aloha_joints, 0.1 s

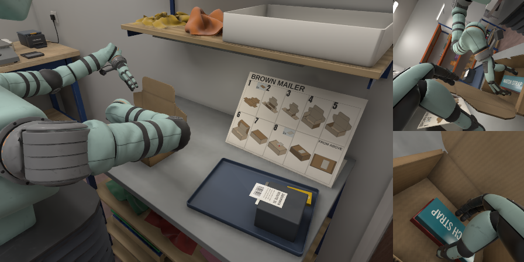R joints 78 18 -78 91 66 -104 128, 493 61 829, 0 0 -100, 100 -6 0, 58, tips 13 3 105, 18 74 105, 3 74 106. L joints 66 43 -23 52 163 -124 -57, 575 201 998, 9 -55 -83, 43 77 -47, 81, tips 13 9 104, 18 -87 105, 4 -87 105. Torso joints 226. Base. Camera -60 -647 1415, 66 53 -52, 62 -78 -1
[1.148, 0.750, -0.397, 0.903, 2.850, -2.157, -0.988, 1.00, 0.013, 0.009, 0.104, 0.018, -0.087, 0.105, 0.004, -0.087, 0.105, 1.358, 0.316, -1.365, 1.592, 1.148, -1.823, 2.233, 0.72, 0.013, 0.003, 0.105, 0.018, 0.074, 0.105, 0.003, 0.074, 0.106, 0.226, 0.000, 0.000, 0.000]

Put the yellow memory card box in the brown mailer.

[1.148, 0.750, -0.397, 0.903, 2.850, -2.157, -0.988, 1.00, 0.013, 0.009, 0.104, 0.018, -0.088, 0.105, 0.004, -0.088, 0.105, 1.382, 0.330, -1.339, 1.624, 1.197, -1.869, 2.247, 0.73, 0.013, 0.004, 0.105, 0.018, 0.074, 0.105, 0.003, 0.074, 0.106, 0.226, 0.000, 0.000, 0.000]
